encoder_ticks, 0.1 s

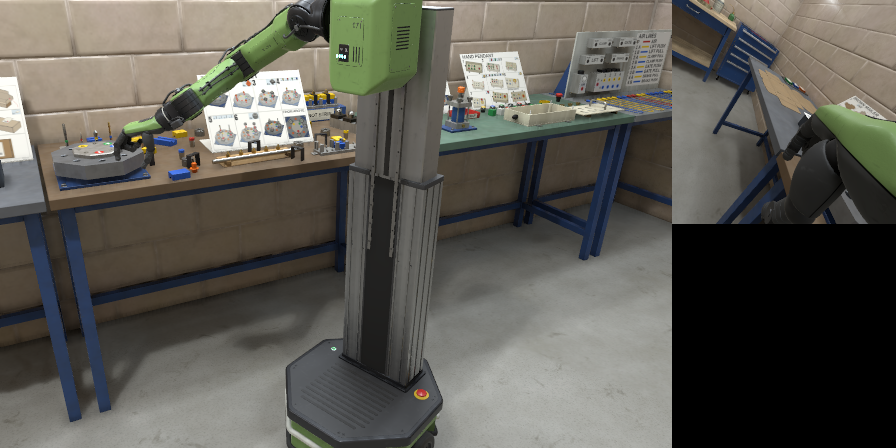R joints -23 63 112 -65 88, 424 -513 1004, 22 -23 -95, 64 -70 32, 35, tips 15 13 124, 15 81 125, 6 44 74, -10 40 66. Torso joints 838. Base. Camera 1197 815 1472, -72 -56 -41, -63 78 3
1788,2770,3321,1310,3045,35,15,13,124,15,81,125,6,44,74,-10,40,66,838,0,0,2048

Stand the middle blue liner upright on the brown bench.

1821,2757,3275,1184,2965,35,15,13,124,15,81,125,6,44,75,-10,40,67,838,0,0,2048
